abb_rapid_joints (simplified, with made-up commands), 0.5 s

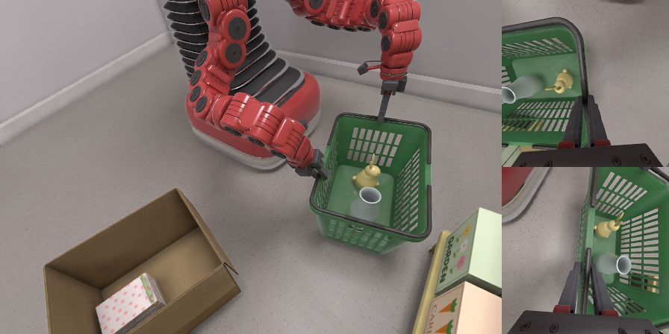R joints 19 3 27 27 84 -33 72, 468 -248 208, 19 43 -88, 91 25 32, 19. L joints -30 6 30 26 66 -37 61, 522 50 233, 7 -9 -99, -26 96 -10, 9. Torso joints 119. Camera 655 -677 795, -49 44 -75, 77 62 -14
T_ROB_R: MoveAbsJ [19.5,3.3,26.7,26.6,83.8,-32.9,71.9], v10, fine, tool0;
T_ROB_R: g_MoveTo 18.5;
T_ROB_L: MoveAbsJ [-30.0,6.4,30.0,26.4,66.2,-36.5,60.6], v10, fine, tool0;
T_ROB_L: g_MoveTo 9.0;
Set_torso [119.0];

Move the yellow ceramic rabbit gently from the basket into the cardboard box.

T_ROB_R: MoveAbsJ [19.8,3.2,26.7,26.7,83.9,-32.8,71.7], v10, fine, tool0;
T_ROB_R: g_MoveTo 49.5;
T_ROB_L: MoveAbsJ [-30.3,6.4,30.0,26.2,66.1,-36.6,60.4], v10, fine, tool0;
T_ROB_L: g_MoveTo 50.5;
